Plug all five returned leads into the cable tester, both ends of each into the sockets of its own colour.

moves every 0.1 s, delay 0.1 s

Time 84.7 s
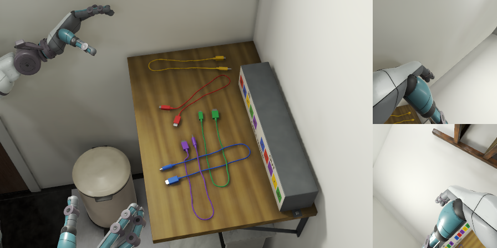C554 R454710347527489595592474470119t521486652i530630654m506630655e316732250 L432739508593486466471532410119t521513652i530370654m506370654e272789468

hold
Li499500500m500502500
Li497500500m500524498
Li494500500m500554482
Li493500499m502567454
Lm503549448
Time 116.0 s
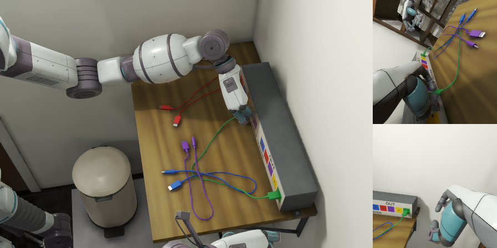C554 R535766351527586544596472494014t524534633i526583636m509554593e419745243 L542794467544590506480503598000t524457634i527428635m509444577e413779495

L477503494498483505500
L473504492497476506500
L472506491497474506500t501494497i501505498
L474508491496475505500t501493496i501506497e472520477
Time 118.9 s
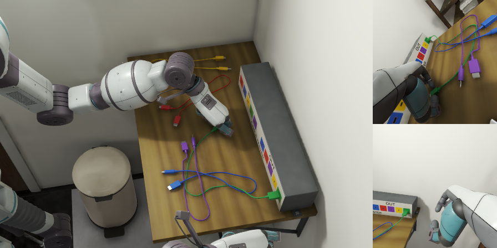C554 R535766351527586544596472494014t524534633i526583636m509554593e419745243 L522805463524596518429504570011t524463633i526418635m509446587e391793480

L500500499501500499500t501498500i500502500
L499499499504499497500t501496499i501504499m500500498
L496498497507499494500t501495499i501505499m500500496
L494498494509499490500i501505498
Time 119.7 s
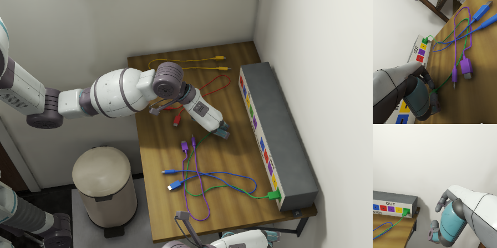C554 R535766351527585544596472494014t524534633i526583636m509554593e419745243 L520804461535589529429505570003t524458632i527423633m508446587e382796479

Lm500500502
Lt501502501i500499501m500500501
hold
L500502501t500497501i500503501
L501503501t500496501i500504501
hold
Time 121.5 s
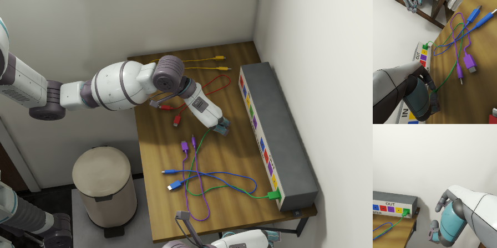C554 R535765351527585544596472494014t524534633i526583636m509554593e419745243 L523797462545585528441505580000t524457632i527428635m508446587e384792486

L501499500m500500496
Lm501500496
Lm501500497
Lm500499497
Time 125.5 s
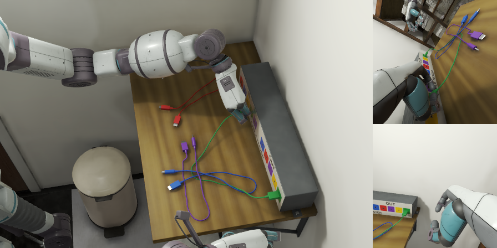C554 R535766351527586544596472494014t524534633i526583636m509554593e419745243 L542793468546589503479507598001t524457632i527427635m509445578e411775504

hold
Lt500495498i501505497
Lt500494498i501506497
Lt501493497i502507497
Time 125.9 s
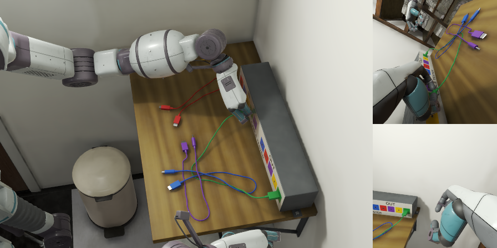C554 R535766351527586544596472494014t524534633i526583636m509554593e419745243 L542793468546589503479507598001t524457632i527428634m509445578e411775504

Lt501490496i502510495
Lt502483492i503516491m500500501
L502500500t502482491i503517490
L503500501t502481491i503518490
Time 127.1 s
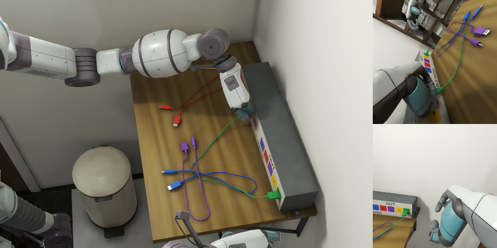C554 R535766351527586544596472494014t524534633i526583636m509554593e419745243 L545793468546589503479507598000t525450630i528435631m509445578e413774503

hold
L499500500t502484491i502515492
L498500500t503483491
Li502515491
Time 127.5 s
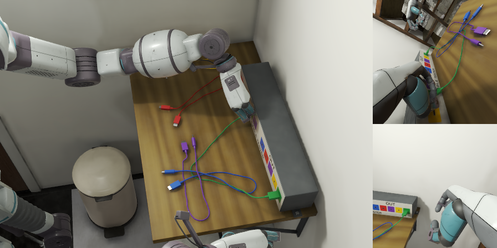C554 R535766351527586544596472494014t524534633i526583636m509554593e419745243 L545793468546589503479507598000t524450632i529436633m509445578e413774503

Lt503484491i503513492m500499499
Lt502489493i502510494m500499497
Lt502491494i502507495m500500499
Lt501501498i501498499m500502505
Lt500511501i499487502m500502513
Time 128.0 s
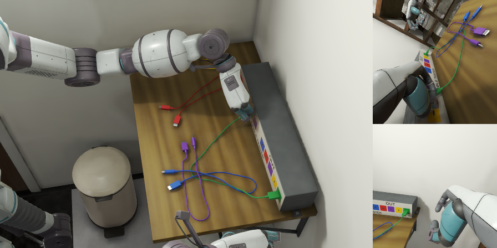C554 R535766351527586544596472494014t524534633i526583636m509554593e419745243 L545793468546589503479507598000t524450632i528436633m509444576e413774503

Lt500515502i498483503m500501510
Lt500512502i498487503m500500508
Lt500506501i499495501m500500506
Lt500501500m500500505
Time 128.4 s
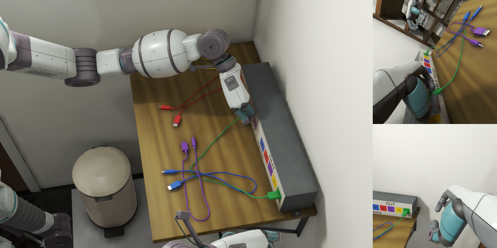C554 R535766351527586544596472494014t524534633i526583636m509554593e419745243 L545793468546589503479507598009t524463633i527421636m509446588e413774503

Lt500499500
L500499500
Li500501500
L500498499
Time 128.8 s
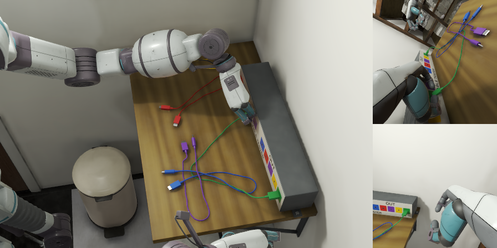C554 R535766351527586544596472494014t524534633i526583636m509554593e419745243 L545793468546589503479507598010t524463633i527420636m509446593e413774503

Lt500499500
L497499498501501501500i499501499
L493501497501502501500
L490503497501503501500
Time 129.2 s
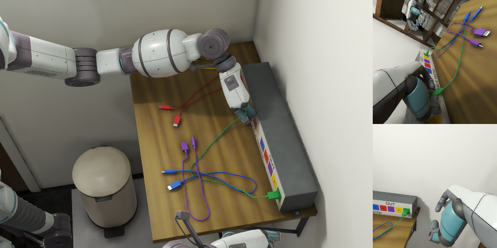C554 R535766351527586544596472494014t524534633i526583636m509554593e419745243 L544793468545589503480507598008t524462633i527421636m509446593e413774504

L488507497501503501500
L490507498501502501500
L494505499
L498503500500501501500
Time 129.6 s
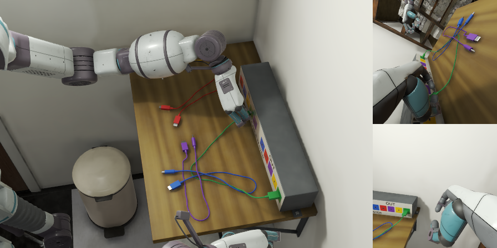C554 R535766351527586544596472494014t524534633i526583636m509554593e419745243 L540795466544590503483505598008t524462633i526422635m509446593e410775505

hold
hold
hold
hold
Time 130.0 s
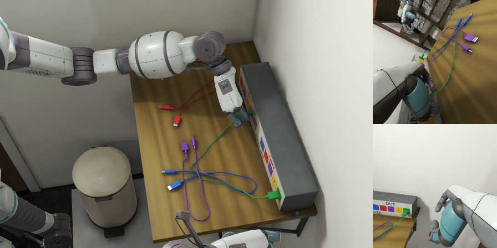C554 R535766351527586544596472494014t524534633i526583636m509554593e419745243 L539796466544590503484505599008t524462633i526422635m509446593e410775505

hold
L500499500
hold
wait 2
L500506498502494491500t500497500i500503500
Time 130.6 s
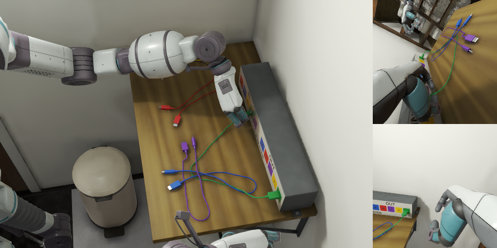C554 R535766351527586544596472494014t524534633i526583636m509554593e419745243 L539795466544590503484505599008t524462633i526422635m509446593e410775505

L500511496504488483500t500496500i501505500
L498511496504490483500t500496500
L500503499503495487500t500497500i501505500
L501501500502498493500t500497500i500504500
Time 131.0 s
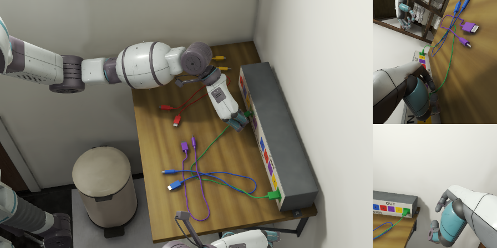C554 R535766351527585544596472494014t524534633i526583636m509554593e419745243 L540798466559580512474505596002t524458633i527426635m509446593e400781502

L501503500t500497500i500504500
Lt500497500i500505500
Lt500496500
L500498500499502503500t500496500i501505500
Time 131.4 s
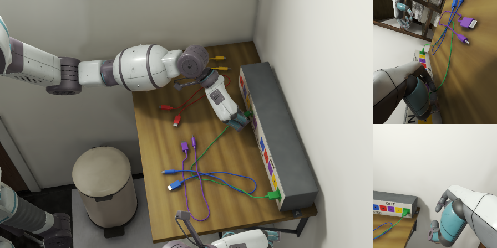C554 R535766351527586544596472494014t524534633i526583636m509554593e419745243 L540798466561578514473504596000t524455633i527431635m509446593e397782501

L499496501499504506500t500499499i500501499
L500493503498505508500t501497498i501504498m500500498
L500493503497505510500t500496498m500500496
L500493503497506510500i501504498
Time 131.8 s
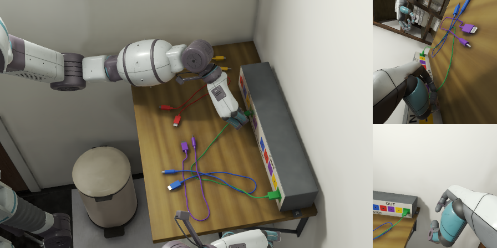C554 R535766351527586544596472494014t524534633i526583636m509554593e419745243 L540797466555583509478504597000t525454633i528433635m509446592e401780503

L501493503498506510500t500495498i501505498m500500496
L501495502499504508500m500500496
L501496501499502505500t500494497i501506497m500500496
L501498501
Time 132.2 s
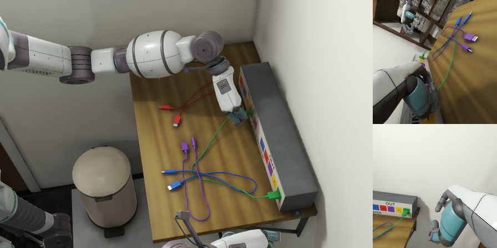C554 R535766351527586544596472494014t524534633i526583636m509554593e419745243 L539795467545589504483504599000t525454634i528433635m509446587e409775506

L501499501500501501500t500493497i501506497m500500496
hold
hold
L502500500t500491496i501508496m500499497
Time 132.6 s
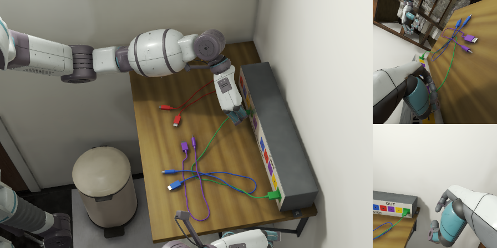C554 R535766351527586544596472494014t524534633i526583636m509554593e419745243 L539794467544590503485504599000t525454634i528433636m509446582e410774507

L503499500t500490495i501509495m500499499
L505499501m500500501
L507498501t500489494i501510494
L508499501m500500502e507500495
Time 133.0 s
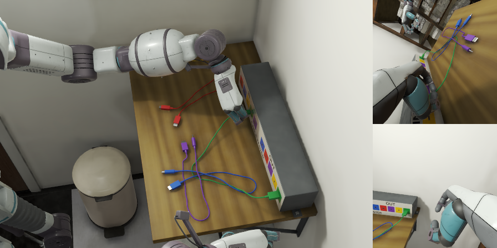C554 R535766351527586544596472494014t524534633i526583636m509554593e419745243 L540794467544590503485504599000t525453633i528433635m509445582e411773506

L508499501
L508500502t500488494i502511494
L509499502
Lt500487494i503512493
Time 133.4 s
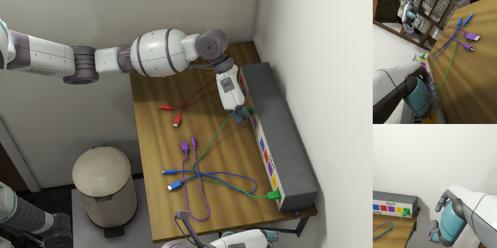C554 R535765351527585544596472495014t524534633i526583636m509554593e419745243 L541794467544590503485504599000t527453633i528433635m509445583e412774505

L508500502
Lt499486493i502513492m500500499
L506501501
Lt498486493i497512493
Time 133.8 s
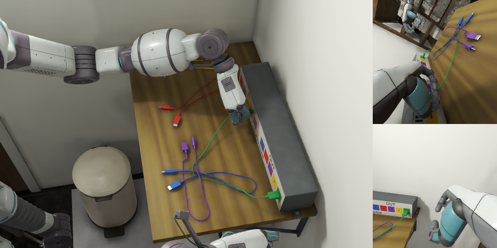C554 R535765351527586544596472495014t524534633i526583636m509554593e419745243 L541794467544590503485504599000t529453633i530434635m509445583e413773505

L504498502t498491495i501507495m500500502
L502498502t498500499i500497499m500499505
L500498501t497507501i499491500m500499506
L499498500t497508501i499490500m500499505
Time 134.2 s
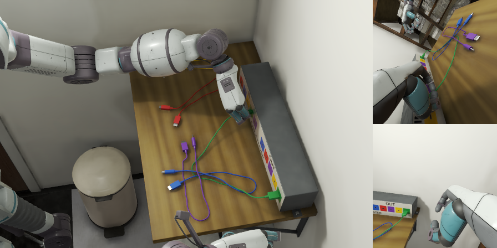C554 R535766351527586544596472494014t524534633i526583636m509554593e419745243 L541794467544590503485504599000t527453632i527431634m509445586e412774505

L499500500t497508501i499491501
L499501500t497506501i499496501m500501505
L499501500i500500501
Lt499500500i500501500
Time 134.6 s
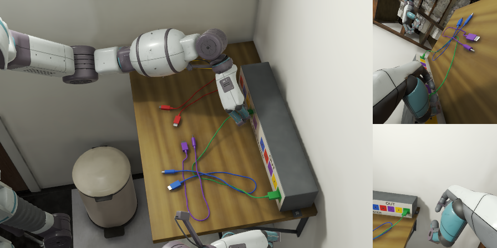C554 R535766351527586544596472494014t524534633i526583636m509554593e419745243 L540794467544590503485504599008t523462633i526422636m509445592e411774506

Lt500498500
Lt501498500
Rt500501500i500498500 L500499500t501499500
Rt500501499i500498499 L500496500
Rt501506498i501493498m500500498 L498492500
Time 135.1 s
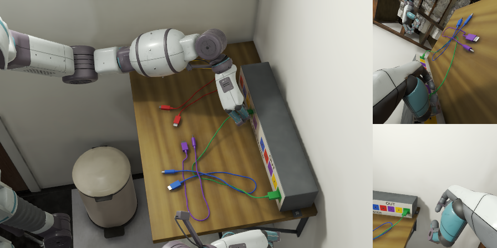C554 R535766351527586544596472494013t524534633i526581635m509554593e419745243 L540793467544590503485504599006t524461633i526423635m509445593e411774506

Rt500502500i500499500m500500501 L491487498
R500500502t500503499i500496499m500500499 L484485497499500501500
R499501511498497500500t499499501i499502501m500500501 L484488497494499502500
R499502523496495501500 L487493499488498504500
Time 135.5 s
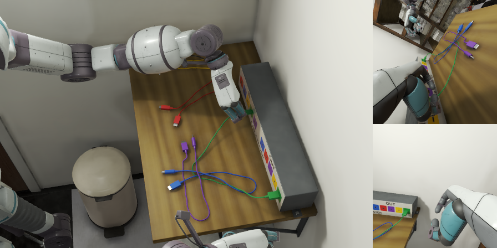C554 R535766352527586544596472495008t525538632i526578634m509554592e419745243 L536788466544590502484505599006t524461633i526423635m509445593e410773507

R499504537495492501500 L490497499483498506500
R499506547493490501500i500501500 L492497500482497507500
R498506553492488500500 L492498500482497507500
R498506555492487500500 L491498500482497506500
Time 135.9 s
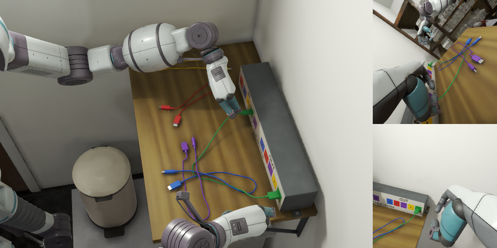C554 R535768368521590539596474509010t524537633i526580635m509554593e428750251 L531787465536592483479526594006t524461633i526423635m509445593e406776506

R497506556492487500500e537512538 L490497499482496506500
R497506556492488500500e537510540 L490497499482496506500
R497506556492488499500e535509541 L488498499482496506500
R497507556492487499500 L486498498482495505500
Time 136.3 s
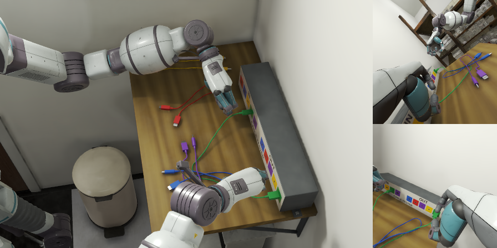C554 R534771391514594531593476529010t524537633i526580635m509554593e444756267 L527785464529588461471547583006t524461633i526423635m509445593e403779503

R497506556492487498500 L480496497483492503500
R496506556492487498500 L474495495486489500500e461521479
R496506556492488497500 L470495494494489494500
R496505555492488497500 L469494494502489489500
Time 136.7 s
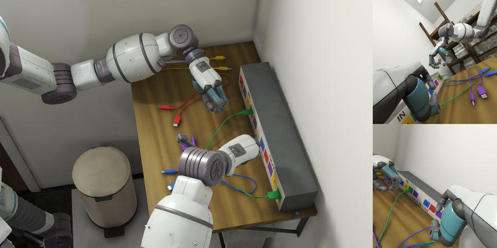C554 R533775414511597522585479549010t524537633i526580635m509554593e458759285 L518783462532579447459562567006t524461633i526423635m509445593e391786497

R496507555492488496500 L468494494506492489500
R497507556493487496500e524495546 L466494493506495491500
R497507556493487496500e523493546 L460494492504497495500
R497506556493488496500e520492547 L453494490
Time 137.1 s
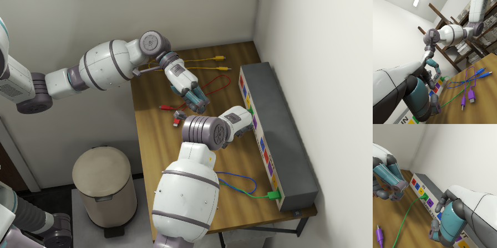C554 R532778440513598512572483568010t524537633i526580635m509554593e471757310 L502780460549576458461562568006t524461633i526423635m509445593e366792491

R496507556494488495500e517493548 L449494490
R496505556494488494500e515491548 L448493490
R496507555494487494500 L448495489
R497506556495487494500 L450495490e451495487
